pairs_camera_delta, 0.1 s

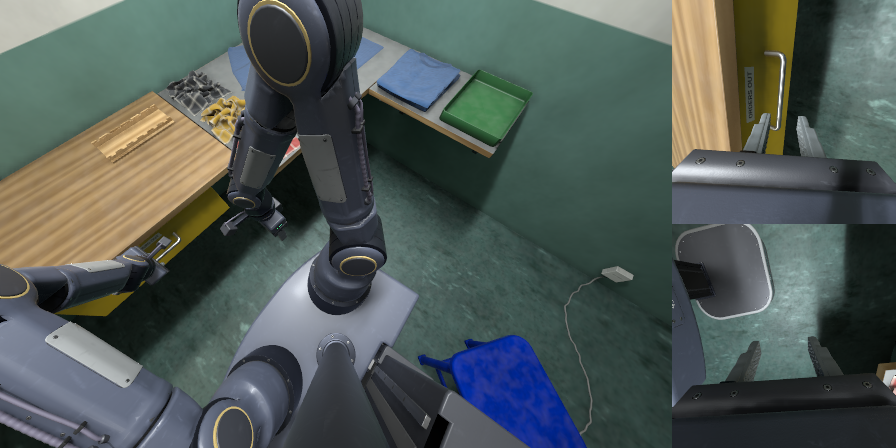R -180 15 672, 0 40 91, -75 -60 27, 60. L -583 119 736, -42 2 91, 64 71 29, 34. Base. Head -55 66. Camera 1532, 0 -41 -91

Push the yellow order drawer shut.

R: position x=+0 y=+0 z=+0 | L: position x=+15 y=-1 z=-33 rotation rx=-2.5 ry=+2.8 rz=-1.2 | base forward=+0 left=+0 turn_left=+0.0 | head pan=+0.2 tilt=+0.0
